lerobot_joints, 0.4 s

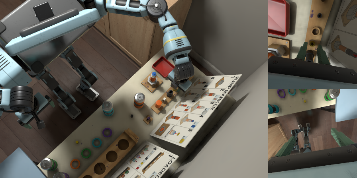R joints 24 131 36 124 139 -86 48, 333 -276 281, 0 0 -100, 0 -100 0, 110. L joints 130 34 -112 68 105 -78 119, 631 284 40, 0 0 -100, 100 -4 1, 31. Torso joints 384. Base. Camera 765 -255 1328, -21 28 -94, 74 67 3
{"right_j1.pos": 24.1, "right_j2.pos": 131.3, "right_j3.pos": 35.6, "right_j4.pos": 124.0, "right_j5.pos": 139.0, "right_j6.pos": -86.5, "right_j7.pos": 47.8, "right_grip.pos": 100, "left_j1.pos": 129.8, "left_j2.pos": 34.2, "left_j3.pos": -112.3, "left_j4.pos": 68.5, "left_j5.pos": 104.8, "left_j6.pos": -78.4, "left_j7.pos": 118.6, "left_grip.pos": 28, "t1.pos": 384.0, "forward.pos": 0.0, "left.pos": 0.0, "turn_left.pos": 0.0}

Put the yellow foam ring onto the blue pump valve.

{"right_j1.pos": 24.1, "right_j2.pos": 131.3, "right_j3.pos": 35.6, "right_j4.pos": 124.1, "right_j5.pos": 139.0, "right_j6.pos": -86.5, "right_j7.pos": 47.8, "right_grip.pos": 100, "left_j1.pos": 128.2, "left_j2.pos": 34.1, "left_j3.pos": -112.4, "left_j4.pos": 68.6, "left_j5.pos": 103.9, "left_j6.pos": -77.0, "left_j7.pos": 118.9, "left_grip.pos": 28, "t1.pos": 384.0, "forward.pos": 0.0, "left.pos": 0.0, "turn_left.pos": 0.0}
